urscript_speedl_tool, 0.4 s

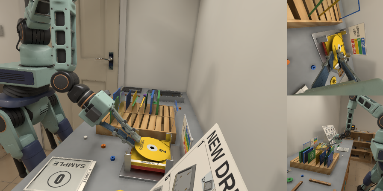R -15 306 498, 78 62 -10, 61 -79 -7, 14. Base. Camera 1178, 2 29 96, 100 -7 0

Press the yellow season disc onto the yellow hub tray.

speedl(in_tool([0.002, -0.007, 0.005, 0.50, 0.00, -0.01]), a=5)
rq_move(229)
set_base([0.000, 0.000, 0.000])
